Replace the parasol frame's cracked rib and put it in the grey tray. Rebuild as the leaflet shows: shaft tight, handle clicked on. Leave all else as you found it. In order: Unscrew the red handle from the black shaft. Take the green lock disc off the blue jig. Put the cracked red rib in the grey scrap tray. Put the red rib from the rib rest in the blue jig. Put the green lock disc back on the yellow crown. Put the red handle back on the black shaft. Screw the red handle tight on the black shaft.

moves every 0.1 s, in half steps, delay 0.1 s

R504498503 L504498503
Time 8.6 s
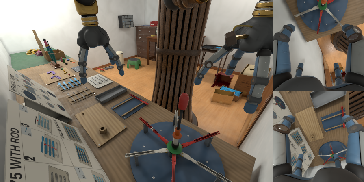C532 R453551383500600500594500465196t500390679i609500679m500609679r391500679e408438468 L573549334500600500406500535195t500610679i610500679m500390679r390500679e544483434

R502492500 L502494502
R502478500e503484494 L502480500e501480494
R504462503e503466494 L502464500e501462494
R504452503e503458496 L504452501e499452494
R504448503e501458496 L504448503e499454494
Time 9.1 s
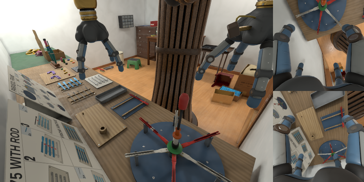C532 R453544383500600500594500465196t500390679i609500679m500609679r391500679e408431468 L573542334500600500406500535195t500610679i610500679m500390679r390500679e544477434

R504450501e501458496 L504450503e499456494
R504458501e503462494 L504458501e501458494
R504466501e505466495 L502468500e503460494
R502480500e505478495 L502480500e503468496
hold
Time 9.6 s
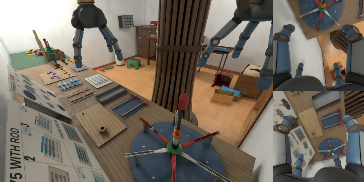C532 R453534383500600500594500465196t500390679i609500679m500609679r391500679e408421468 L573532334500600500406500535195t500610679i610500679m500390679r390500679e544466434

R504498503
hold
hold
hold
Re503518505
Re508542517
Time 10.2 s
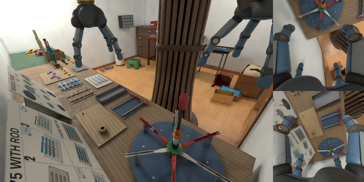C532 R453534383500600500594500465196t500390679i609500679m500609679r391500679e408422468 L573532334500600500406500535195t500610679i610500679m500390679r390500679e544466434

Re511554524
Re515560524
Re519564523 L504500503
Re521562521
Re523560520
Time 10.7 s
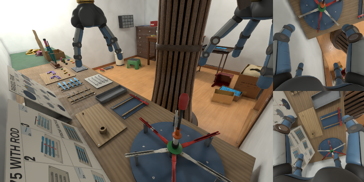C532 R453534383500600500594500465196t500390679i609500679m500609679r391500679e412438476 L573532334500600500406500535195t500610679i610500679m500390679r390500679e544466434

Re526558518
Re528558516
Re532558515
Re535556511
Re535552509
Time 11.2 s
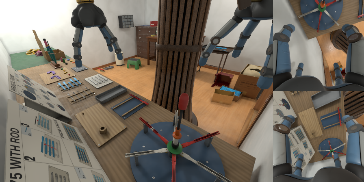C532 R453534383501600500594500465196t500390679i609500679m500609679r391500679e419454482 L573532334500600500406500535195t500610679i610500679m500390679r390500679e544466434

Re537552508
Re540552506
R502498500e540548504
Re540546502
R502498502e540542502
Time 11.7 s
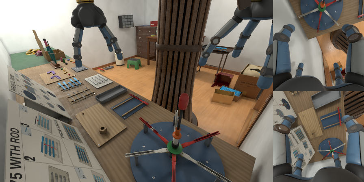C532 R453534383500600500594500465196t500390679i609500679m500609679r391500679e430468485 L573532334500600500406500535195t500610679i610500679m500390679r390500679e544466434

Re527526498
hold
hold
hold
Le510510498
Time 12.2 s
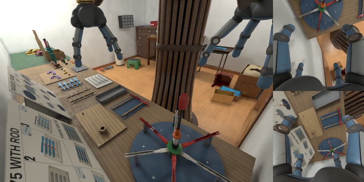C532 R453534383500600500594500465196t500390679i609500679m500609679r391500679e433471486 L573532334500600500406500535195t500610679i610500679m500390679r390500679e544466434

Le532532501
Le546546501
Le553546500
Le553542498
Le553540496
